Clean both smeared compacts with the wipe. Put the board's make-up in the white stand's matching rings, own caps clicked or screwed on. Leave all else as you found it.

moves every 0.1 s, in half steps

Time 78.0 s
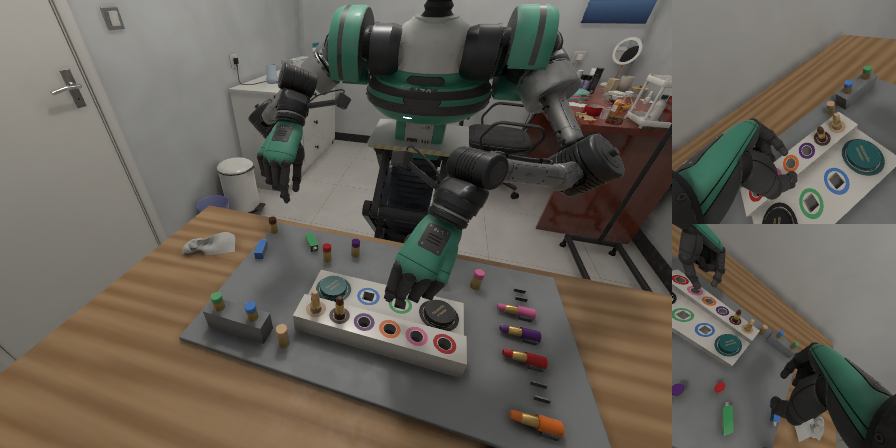C536 R474581389500600500469500405018t515524624i515570625m506543575r490540566l479539559e448572481 L524597338485598515551494586015t515474624i516432626m507456574r490460566l478461559e619566387

L578522500482494465500
L578522500482494465500
L578522503484492464500
L578522503484492464500
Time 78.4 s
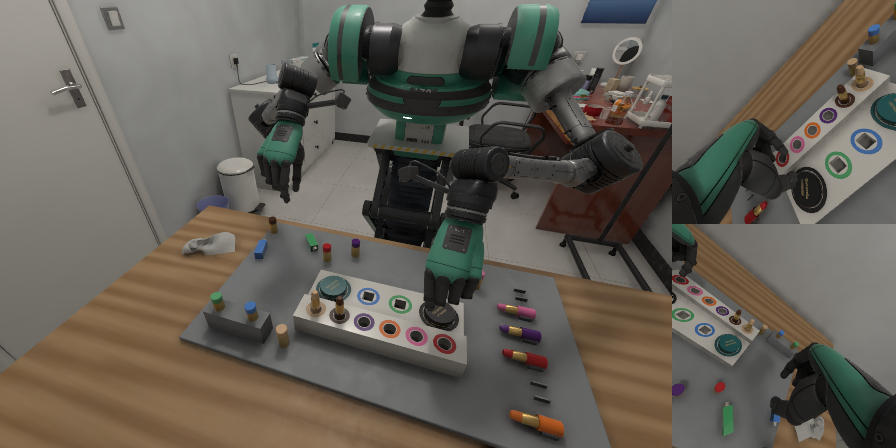C536 R474581389500600500469500405018t515524624i515570625m506543575r490540566l479539559e448572481 L539601337505600504546494589015t515474624i516432626m507456574r490460566l478461559e627565388

L576522501484494464500e531486502
L576522501482494465500
L578522500482492465500
L579524502484492464500
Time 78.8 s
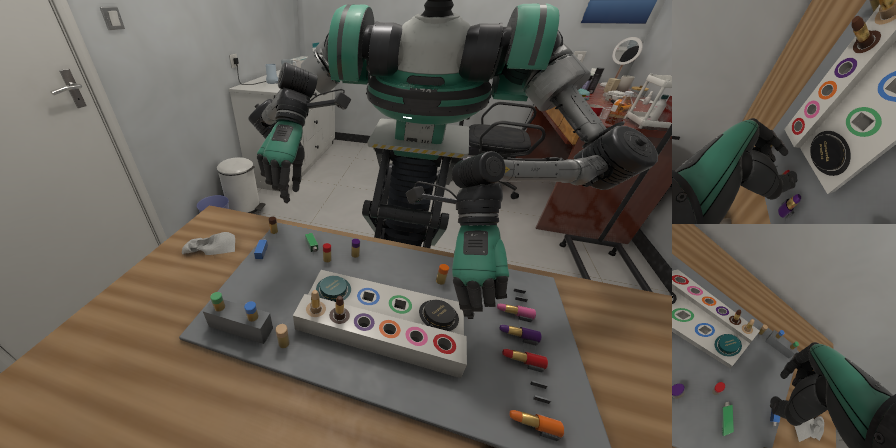C536 R474581389500600500469500405018t515524624i515570625m506543575r490540566l479539559e448572481 L557606337532594491539495592015t515474624i516432626m507456574r490460566l478461559e633563389

L578524500484492464500
L575524503484494464500
L574524501482494465500
L564520499485494471500
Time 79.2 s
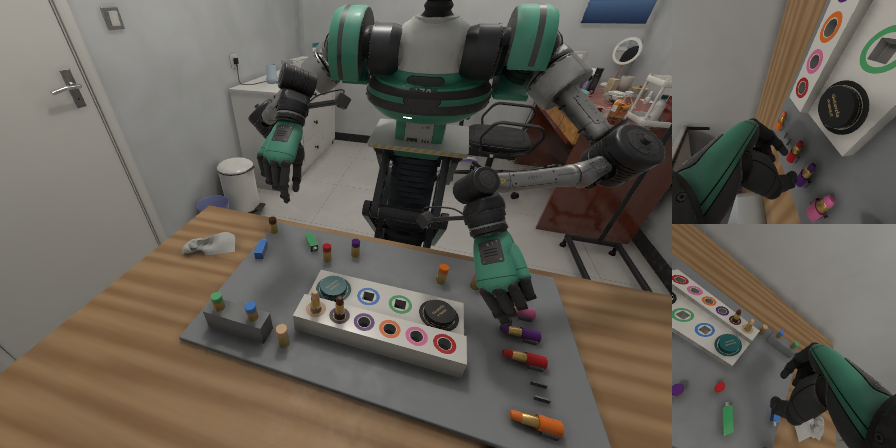C536 R474581389500600500469500405018t515524624i515570625m506543575r490540566l479539559e448572481 L573610336554582482534498594015t515474624i516432626m507456574r490460566l478461559e638563391

L550516499488494478500
L530510500494496487500
hold
L503500500500500497500
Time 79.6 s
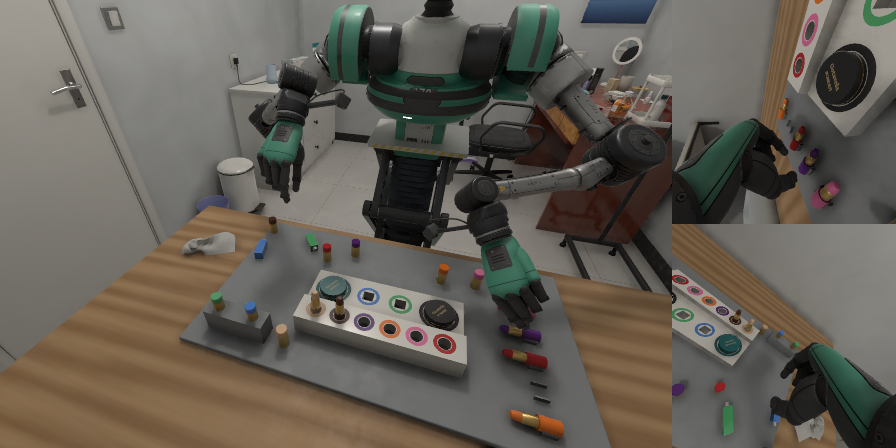C536 R474581389500600500469500405018t515524624i515570625m506543575r490540566l479539559e448572481 L579612336561577480532499595015t515474624i516432626m507456574r490460566l478461559e640563392

hold
hold
hold
L500516500e499498499
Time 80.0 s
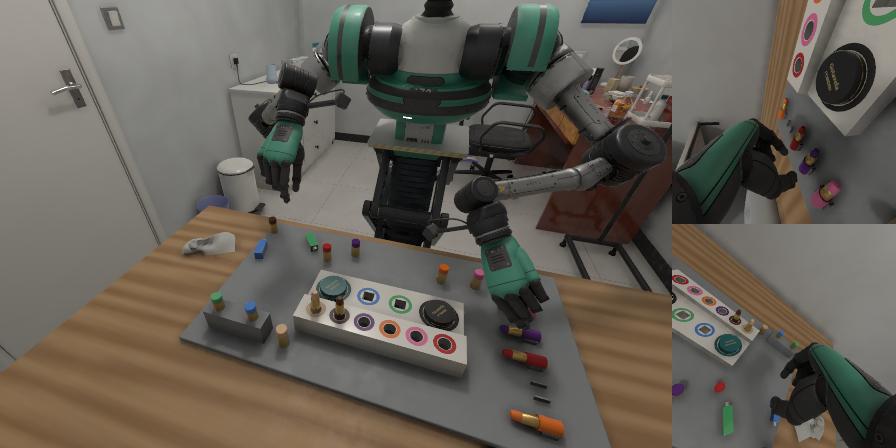C536 R474581389500600500469500405018t515524624i515570625m506543575r490540566l479539559e448572481 L579612336561577481532499595015t515474624i516432626m507456574r490460566l478461559e640563392

L500532500
L499542501499502499500
L499542501t500498500i500504499
L499538501t500495500i500507499
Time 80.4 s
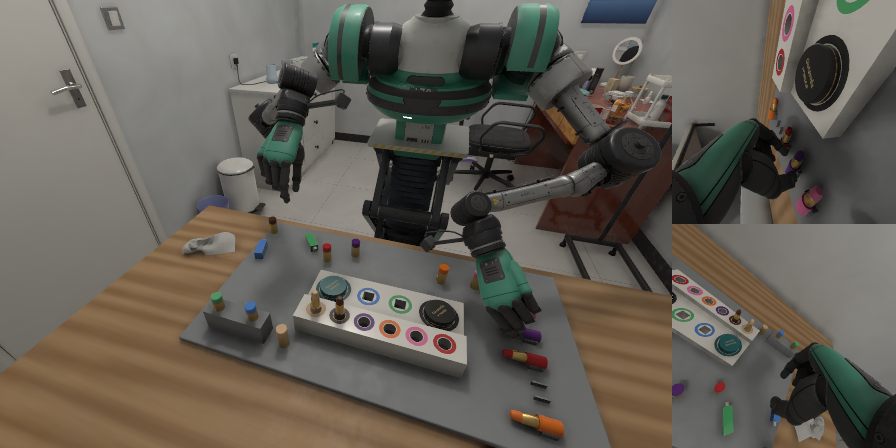C536 R474581389500600500469500405018t515524624i515570625m506543575r490540566l479539559e448572481 L579620336561576480532499595013t515473624i516434625m507456574r490460566l478461559e638565393

L500528500i500506500
L500516500t500496500i500504500
Lt500496500i500504500
Lt500496500i500505500
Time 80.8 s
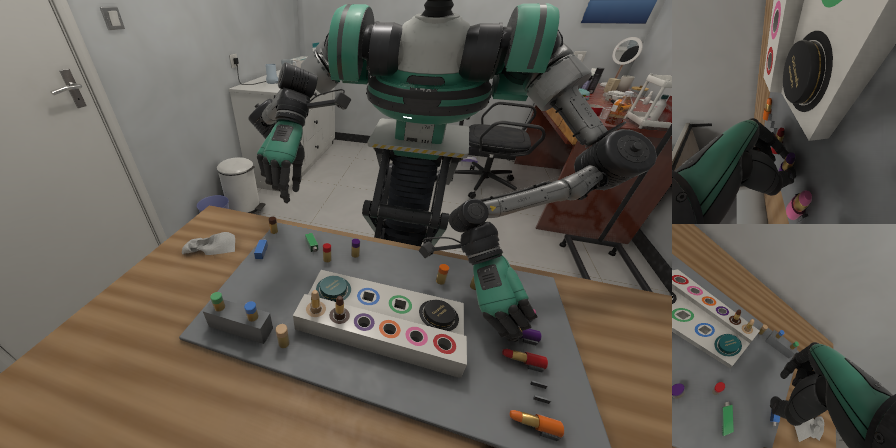C536 R474581389500600500469500405018t515524624i515570625m506543575r490540566l479539559e448572481 L578623336561576480532499595005t515468624i516440626m507456574r490460566l478461559e638566393

Lt500496500
Lt500497499i500503499
Lt500493498i501507497m500500498r500500498l501500498
Lt501489496i502511495m500500497r500500497
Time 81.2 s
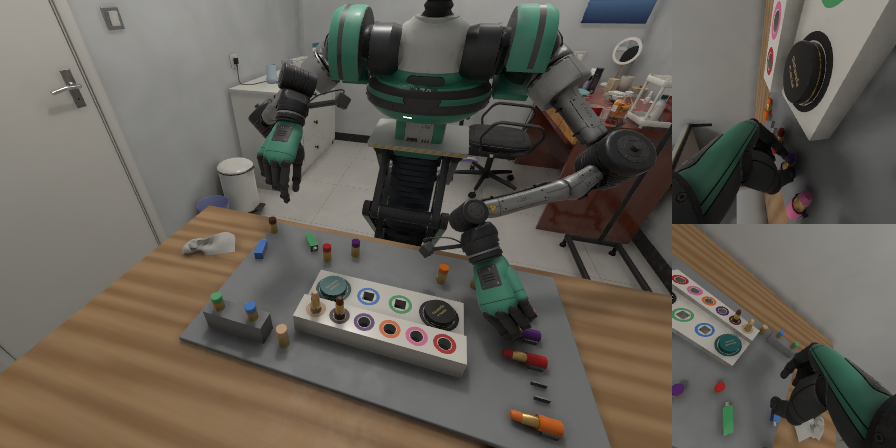C536 R474581389500600500469500405018t515524624i515570625m506543575r490540566l479539559e448572481 L578623336561576480533499595004t515467624i516441625m507456573r490460565l479461559e638566393

Li502510496m500500497l501499497
Lt501488497i502511497m500500497r500500497
Lt501488497m500500497r500500497l501500497
Lm500500497l500500498
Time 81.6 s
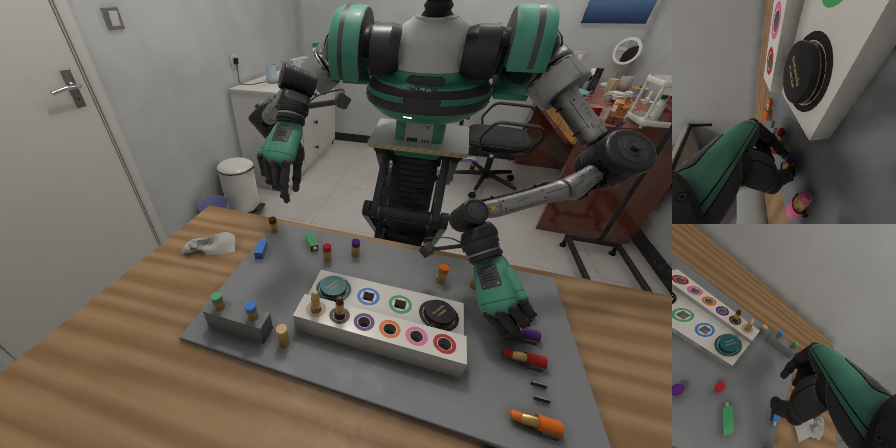C536 R474581389500600500469500405018t515524624i515570625m506543575r490540566l479539559e448572481 L578623336561576480532499595003t515466624i516441626m507456569r490460561l479460555e638566393

L500490500501500501500m500500497r500500497l500500498
L497474500503500503500m500500497l500500498
L483460499505500512500
L463454498510502523500m500500497r500499498l500499498
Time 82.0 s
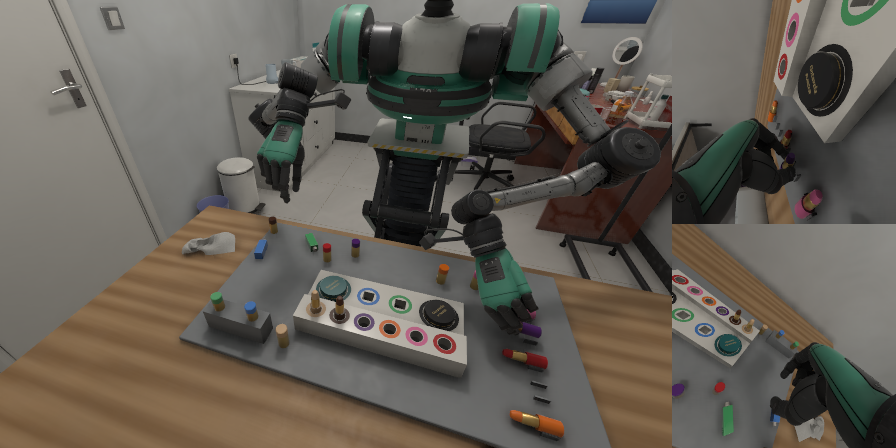C536 R474581389500600500469500405018t515524624i515570625m506543575r490540566l479539559e448572481 L576618336557580482533498595003t515466624i516441626m507456566r490460559l479460553e638565393

L446452497514504531500
L438452497515504535500
L432454496515502538500m500499498r500499499l500499499e488490487
L431454498515502538500
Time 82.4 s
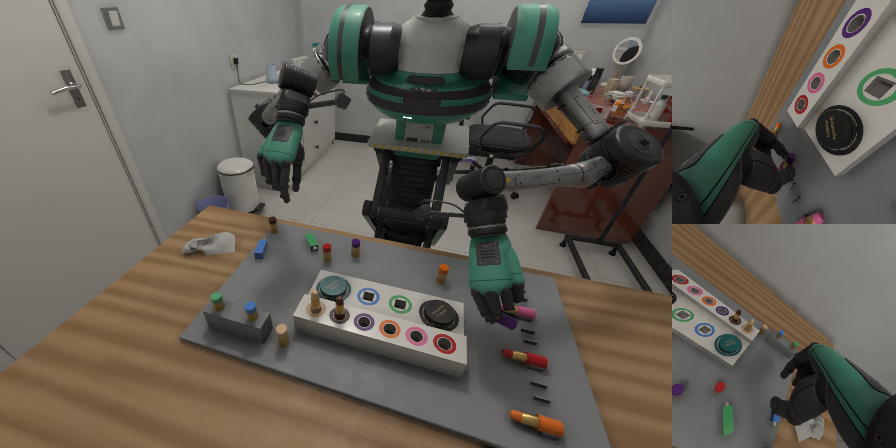C536 R474581389500600500469500405018t515524624i515570625m506543575r490540566l479539559e448572481 L563609336536593490535497594003t515466624i516441626m507455563r490459557l478459552e637563391

L429454496515504538500
L429456496516504536500r499499499
L431458495516504536500
L429460496515504538500
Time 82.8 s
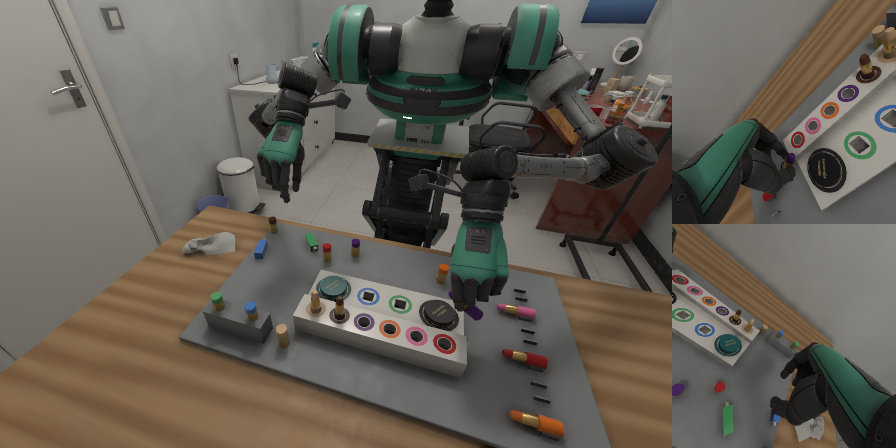C536 R474581389500600500469500405018t515524624i515570625m506543575r490540566l479539559e448572481 L548601336512599500539495592003t515466624i516441626m507455563r490458556l478459551e633563389

L431462495515502538500
L432464496515502538500
L435468496515502538500
L438474497515504538500
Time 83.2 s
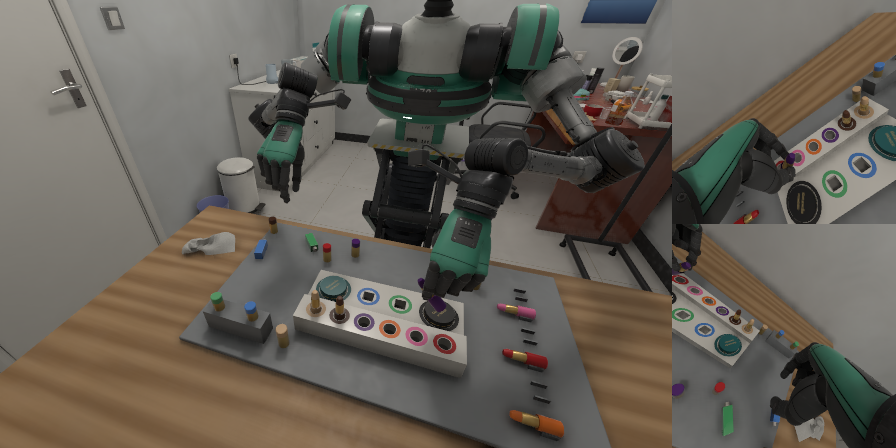C536 R474581389500600500469500405018t515524624i515570625m506543575r490540566l479539559e448572481 L533594335486598511542496591003t515466624i516441626m507455563r490458556l478459551e627564388

L441480497516504536500
L444486497515504538500
L446492497515502538500e483514505
L451500496515502538500
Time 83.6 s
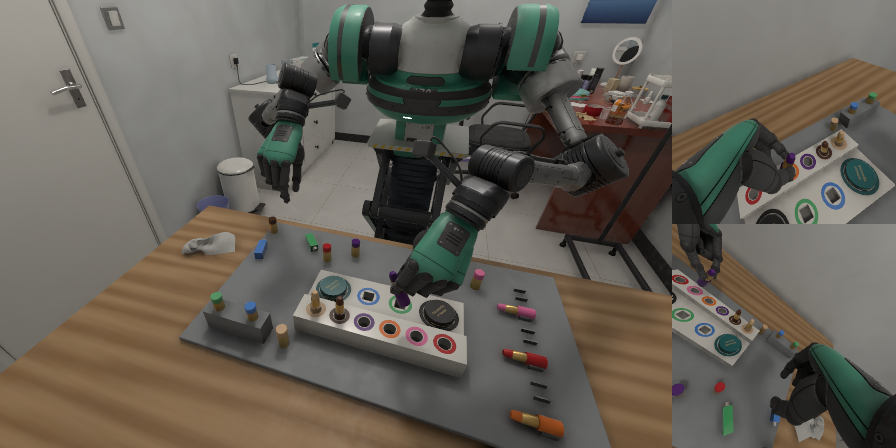C536 R474581389500600500469500405018t515524624i515570625m506543575r490540566l479539559e448572481 L521591335463590522545497589003t515466624i516441626m507455563r490458556l478459551e623567389

L456508496515504538500
L460518498515504538500
L468528497515502535500
L476542497515502535500
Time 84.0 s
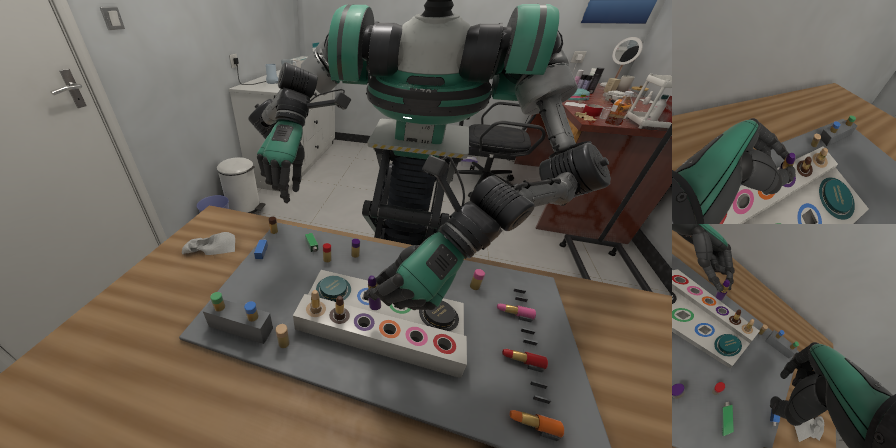C536 R474581389500600500469500405018t515524624i515570625m506543575r490540566l479539559e448572481 L513595335443575533548498588003t515466624i516441626m507455563r490458556l478459551e619572391

L487548498512502532500
L494546500509500525500
L499532499504500513500
Lt502489496r500499499
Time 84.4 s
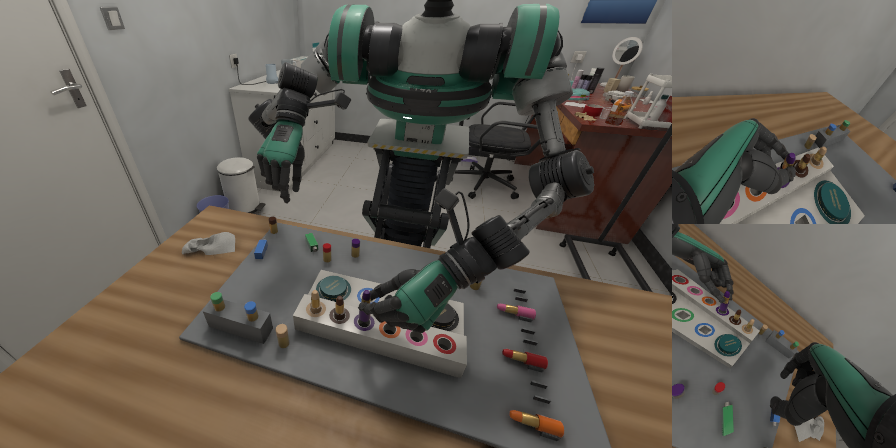C536 R474581389500600500469500405018t515524624i515570625m506543575r490540566l479539559e448572481 L511602335433564537549500587003t515466624i516441626m507455563r490458556l478459551e618577396

L500502500
L499498501500500500500
L500500500
hold
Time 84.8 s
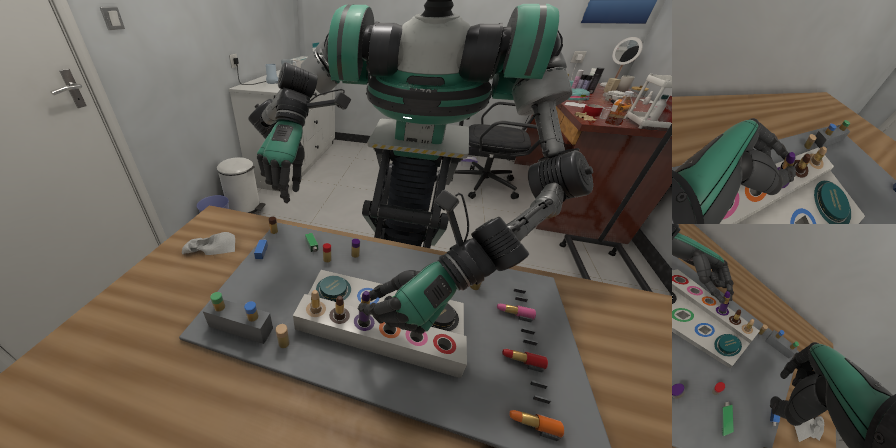C536 R474581389500600500469500405018t515524624i515570625m506543575r490540566l479539559e448572481 L511602335433564537549500587003t516466624i516441626m507455563r490457556l478459551e617577396

hold
hold
L500502500497500500500
L500506500493500501500
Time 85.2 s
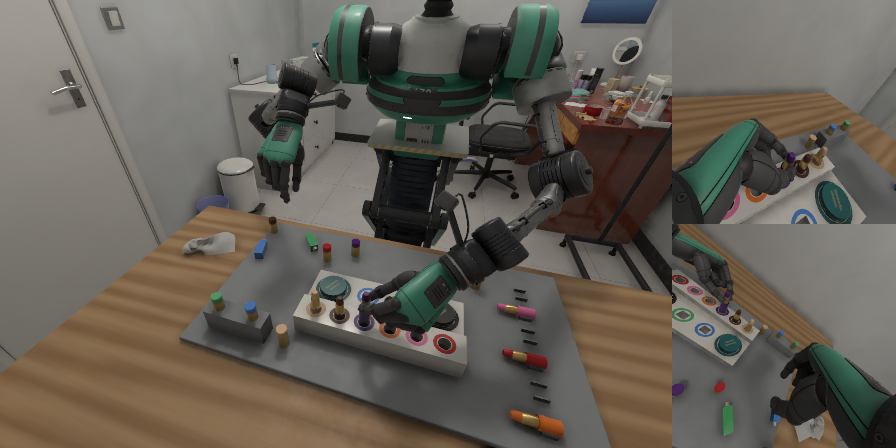C536 R474581389500600500469500405018t515524624i515570625m506543575r490540566l479539559e448572481 L511603335433565536549501587003t516466624i516441626m507455563r490457556l478459551e617577396

L501510501
L501514501
L500518500
L500522500
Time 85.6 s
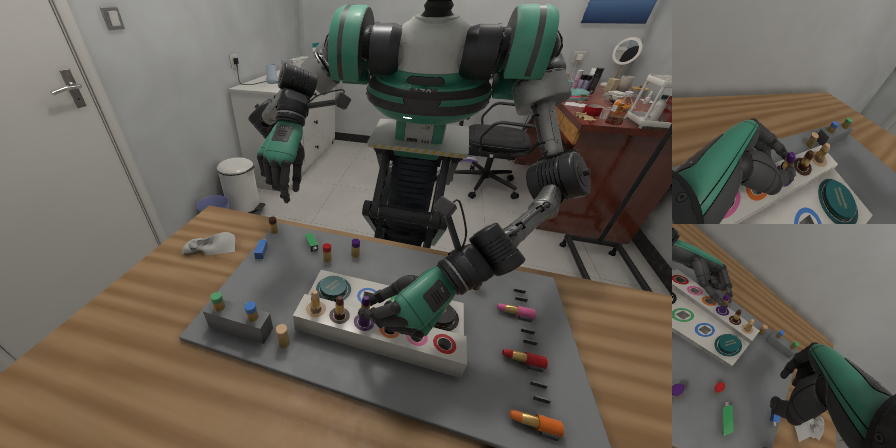C536 R474581389500600500469500405018t515524624i515570625m506543575r490540566l479539559e448572481 L511606335433565535549503587003t516466624i516441626m507455563r490457556l478459551e617578397

L500522500
L500520500
L500512500
hold
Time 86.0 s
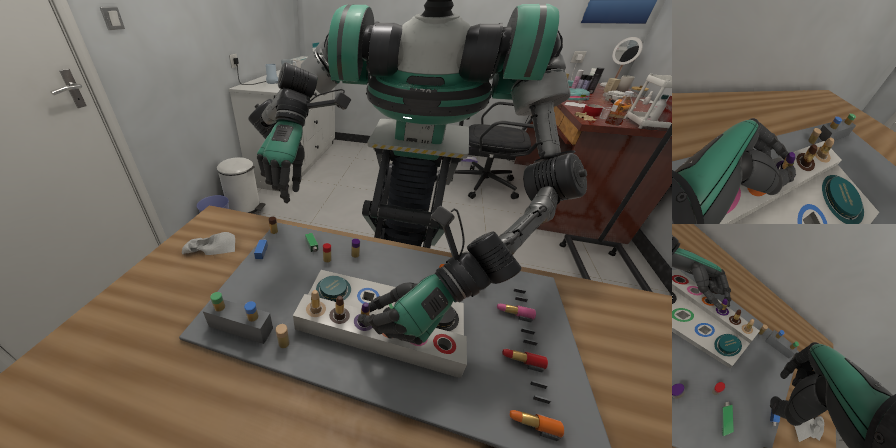C536 R474581389500600500469500405018t515524624i515570625m506543575r490540566l479539559e448572481 L511609335433565535549503587003t516466624i516441626m507455563r490457556l478459551e616579398

hold
Lt501492498i501509497
L500500500t500497499i500503499
Lt500501500i500499500
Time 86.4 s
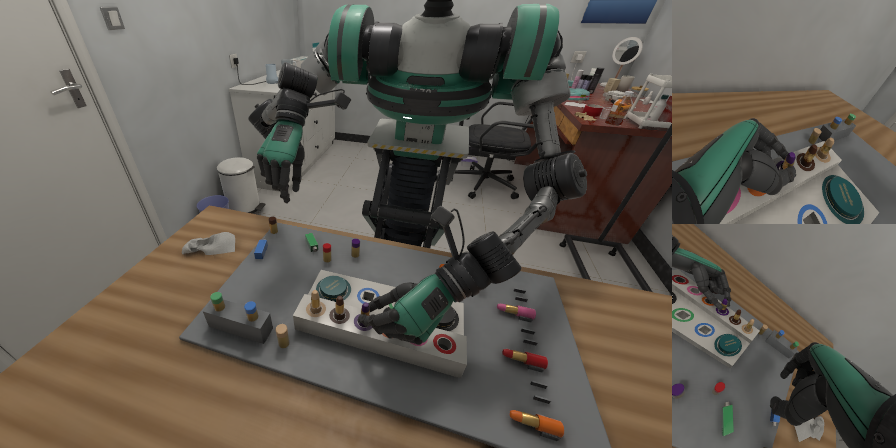C536 R474581389500600500469500405018t515524624i515570625m506543575r490540566l479539559e448572481 L511609335433565535549503587004t516467624i516441626m507455563r490457556l478459551e616579398

Lt500501500
Lt500502500i500498500
Lt500502500i500498500
Lt500506500i499493500m500500502r500501501l500501501
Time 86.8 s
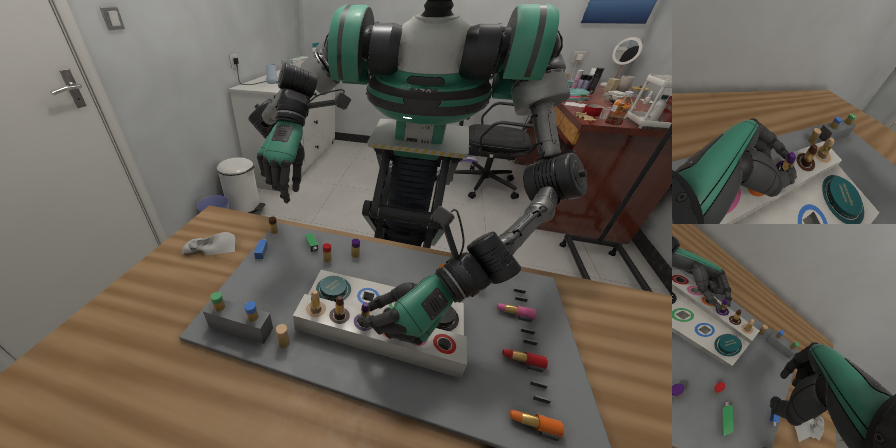C536 R474581389500600500469500405018t515524624i515570625m506543575r490540566l479539559e448572481 L511610335433565535549503587008t516470624i516438626m507455563r490457556l478459551e616579398

Li499493500r500501502l500501504
Lm500501505r500502506l500501503
Lm500502508r500501504l501501506
L500490500499500499500t500502500i500498500m499501505r500503504
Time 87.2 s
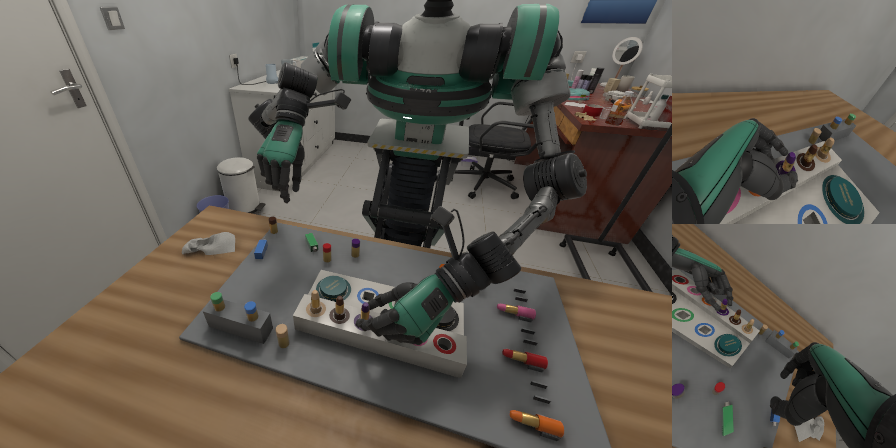C536 R474581389500600500469500405018t515524624i515570625m506543575r490540566l479539559e448572481 L511609335433565535549503587015t516474624i515432626m507456569r490459561l478460556e616579398

L500474500497502497500t499502500r500502503l501501504
L500448503493504493500m500500502r500501503
L500428506488506484500m500500502
L496422517483510478500m500500502r500500502l500500501
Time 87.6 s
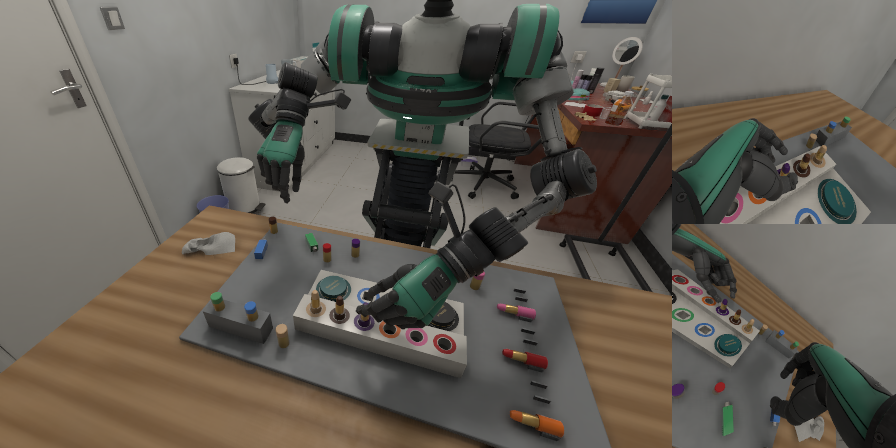C536 R474581389500600500469500405018t515524624i515570625m506543575r490540566l479539559e448572481 L511599335439572533551505586017t515476624i515430626m506456572r490461564l479461559e618576395

L495430531480512472500m500500502r500499502
L493456552480514472500m500500502
L493482570480514472500m500500502e515484489
L492510590480514472500
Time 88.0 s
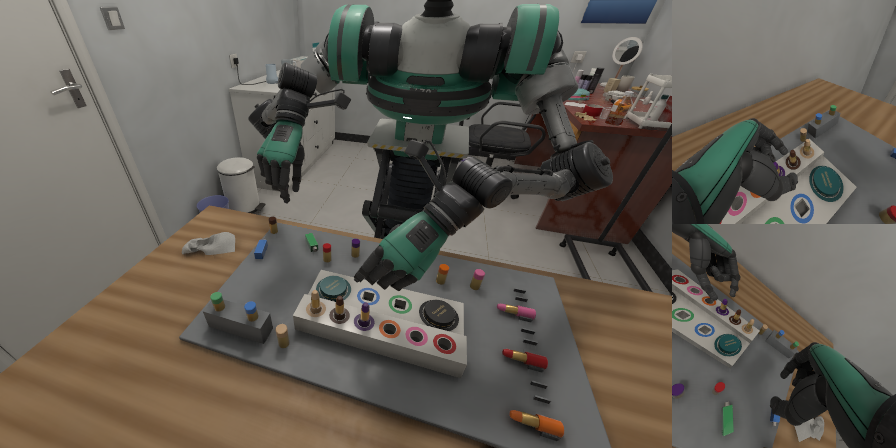C536 R474581389500600500469500405018t515524624i515570625m506543575r490540566l479539559e448572481 L511592346457586526560506580017t515476624i515430626m506457574r490460566l478461560e620572391

L493524600479512470500
L491534607480514472500
L491536610482514471500
L491538610482514471500
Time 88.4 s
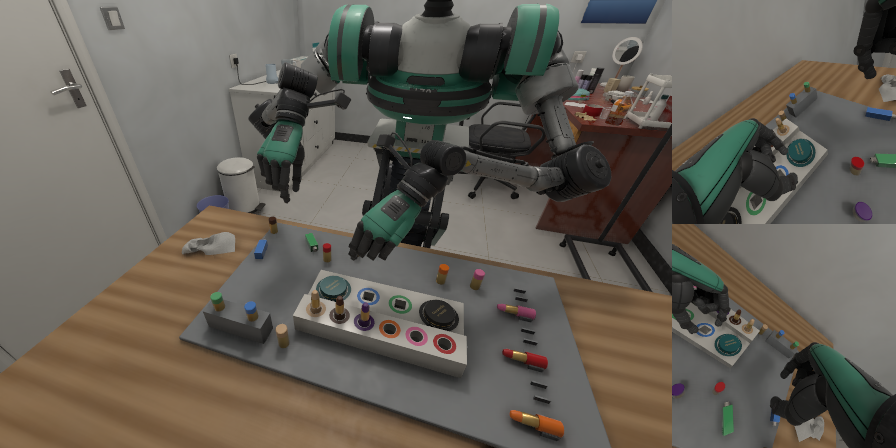C536 R474581389500600500469500405018t515524624i515570625m506543575r490540566l479539559e448572481 L510599367477596516568504574017t515476624i515430626m506457574r490460566l478461560e621573393

L491538607480512472500
L493538603482512473500
L493534595483512475500e467510505
L494528578487510479500
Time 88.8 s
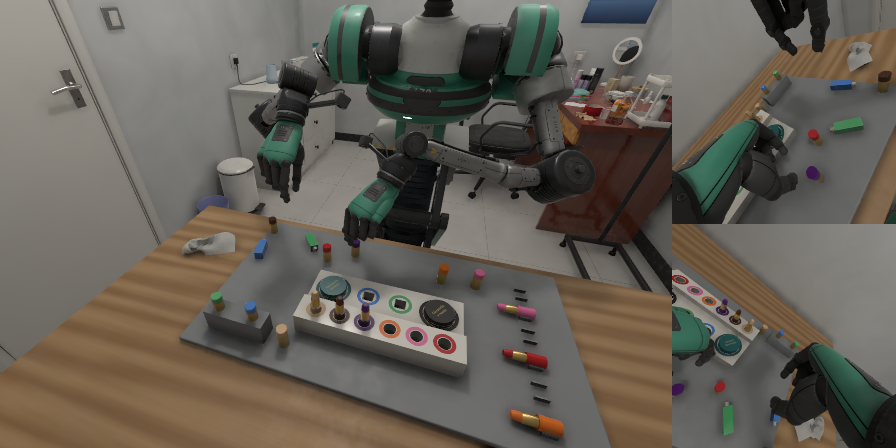C536 R474581389500600500469500405018t515524624i515570625m506543575r490540566l479539559e448572481 L510606386494600504574501568017t515476624i515430626m506457574r490460566l478461560e616577395

L496520555489508485500
L498512534495504491500
L499504514
L500500503
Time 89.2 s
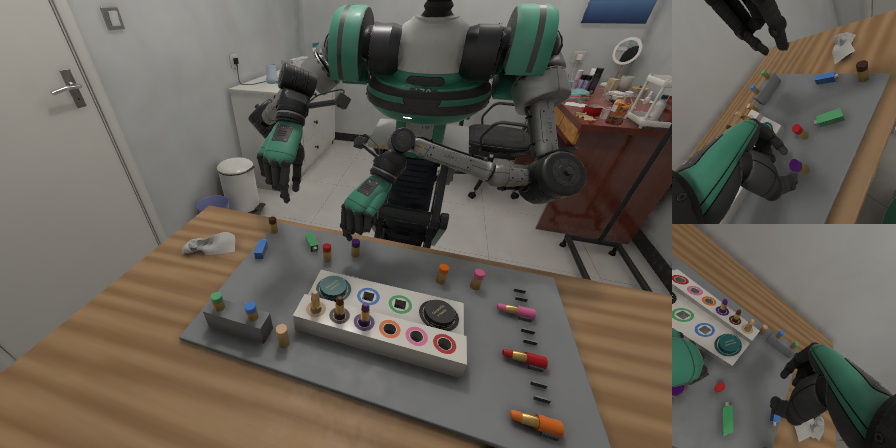C536 R474581389500600500469500405018t515524624i515570625m506543575r490540566l479539559e448572481 L510608392500600500575500566017t515476624i515430626m506457574r490460566l478461560e612578396

hold
hold
hold
L499514499
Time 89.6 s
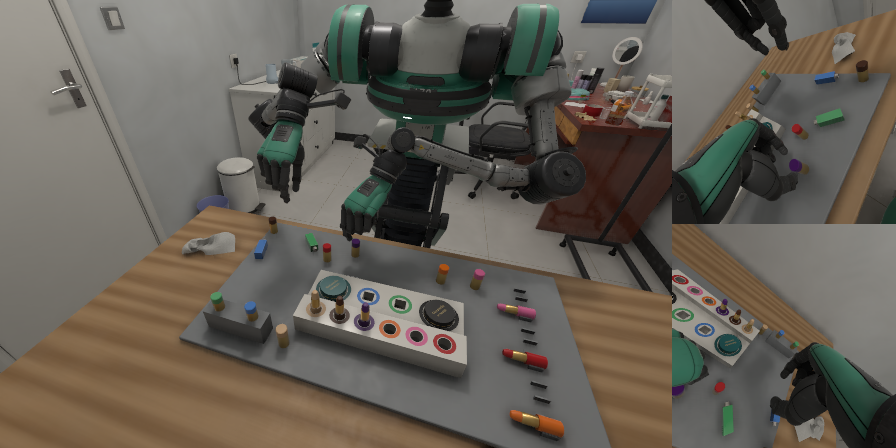C536 R474581389500600500469500405018t515524624i515570625m506543575r490540566l479539559e448572481 L509608392500600501575500566017t515476624i515430626m506457574r490460566l478461560e612578396

L499528499t500498500i500504499
L500536500t500492500i500510500
L500530500t500488500i500512500
L500518500t500496500i500503500
